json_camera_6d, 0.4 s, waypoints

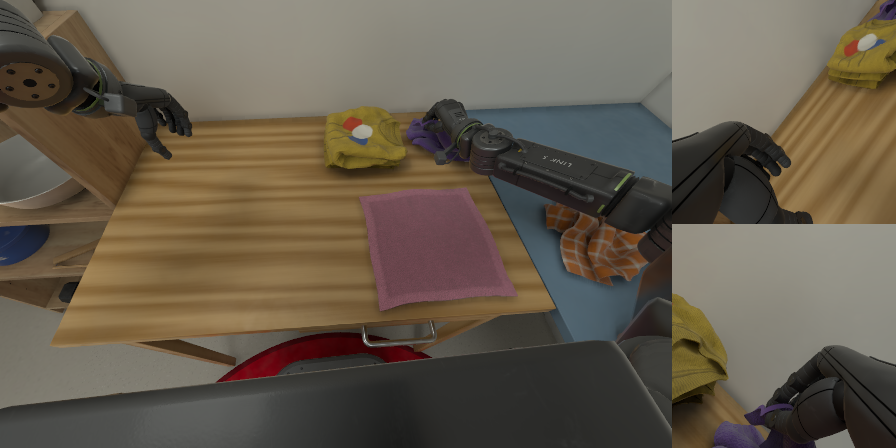R 231 -256 653, -20 -15 97, -21 -96 -20, 0, tips 13 32 105, 19 43 106, 1 41 106, -11 38 102, -24 39 92. L -269 -139 436, 0 54 84, -20 83 -53, 44, tips 12 -11 104, 18 -68 106, 3 -68 105, -10 -68 102, -23 -70 92. Base. Head -6 57. Camera 1265, 0 -54 -84
{"right": {"position": [0.231, -0.256, 0.653], "rotation": [-0.957, 0.245, -0.157, -0.213, -0.957, -0.197], "gripper": 0.000, "thumb": [0.013, 0.032, 0.105], "index": [0.019, 0.043, 0.106], "middle": [0.001, 0.041, 0.106], "ring": [-0.011, 0.038, 0.102], "little": [-0.024, 0.039, 0.092]}, "left": {"position": [-0.269, -0.139, 0.436], "rotation": [0.980, 0.168, -0.110, -0.201, 0.826, -0.527], "gripper": 0.044, "thumb": [0.012, -0.011, 0.104], "index": [0.018, -0.068, 0.106], "middle": [0.003, -0.068, 0.105], "ring": [-0.010, -0.068, 0.102], "little": [-0.023, -0.070, 0.092]}, "base": [0.000, 0.000, 0.000], "head": [-0.100, 1.000]}

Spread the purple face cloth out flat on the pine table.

{"right": {"position": [0.234, -0.268, 0.621], "rotation": [-0.957, 0.245, -0.155, -0.228, -0.966, -0.122], "gripper": 0.000, "thumb": [0.016, 0.058, 0.093], "index": [0.016, 0.027, 0.099], "middle": [0.004, 0.033, 0.101], "ring": [-0.011, 0.038, 0.103], "little": [-0.024, 0.039, 0.092]}, "left": {"position": [-0.269, -0.139, 0.436], "rotation": [0.980, 0.168, -0.110, -0.201, 0.826, -0.527], "gripper": 0.044, "thumb": [0.012, -0.011, 0.104], "index": [0.018, -0.068, 0.106], "middle": [0.004, -0.068, 0.105], "ring": [-0.010, -0.068, 0.102], "little": [-0.023, -0.070, 0.092]}, "base": [0.000, 0.000, 0.000], "head": [-0.100, 0.998]}
